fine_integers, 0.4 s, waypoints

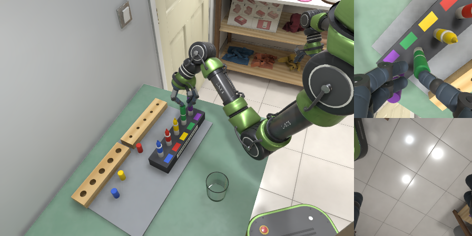R 660 -186 82, 0 0 -100, 100 0 0, 126, tips 0 -75 146, 12 74 147, -12 74 147. L 503 448 184, 0 0 -100, 3 100 0, 13, tips 0 16 145, 12 -15 147, -12 -14 147. Base. Camera -204 572 935, 64 -8 -76, -20 -98 -8
66028,-18614,8163,-22200,-22202,44,12610,0,-7485,14559,1151,7362,14674,-1151,7362,14674,50315,44783,18409,-540,-31362,-9,1257,0,1559,14520,1151,-1461,14661,-1152,-1355,14696,0,0,0

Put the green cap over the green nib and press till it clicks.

65913,-18682,8222,-22197,-22199,55,12610,0,-7483,14560,1152,7360,14675,-1152,7360,14675,50152,45882,16073,-542,-31361,16,0,0,1067,14574,1151,-683,14663,-1151,-427,14702,0,-5,-2
